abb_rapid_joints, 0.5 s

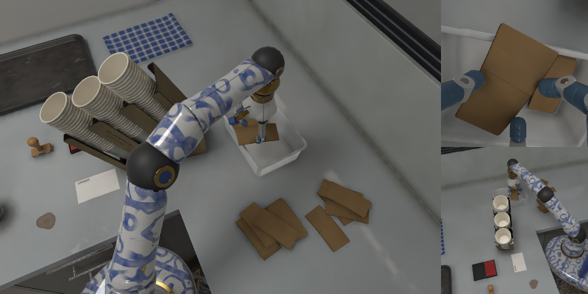R joints -7 40 -40 59 27 88 -55, 602 -115 127, 3 3 -100, 87 48 4, 57, tips 0 -42 147, 27 20 145, -27 20 145. Torso joints 461. Base. Camera 114 -208 831, 48 20 -86, 35 -94 -3
MoveAbsJ [-7.4,39.7,-40.4,59.0,26.8,88.2,-55.3], vmax, fine, tool0;
g_MoveTo 56.7;
Set_thumb [0.0,-41.5,146.5];
Set_index [26.6,20.1,144.8];
Set_middle [-27.3,20.5,145.2];
Set_torso [460.8];
Set_base [0.0,0.0,0.0];

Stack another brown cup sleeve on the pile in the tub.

MoveAbsJ [-4.2,48.4,-33.9,40.4,28.1,93.7,-63.8], vmax, fine, tool0;
g_MoveTo 41.6;
Set_thumb [0.0,-31.8,144.8];
Set_index [23.8,13.6,143.5];
Set_middle [-23.9,14.2,143.8];
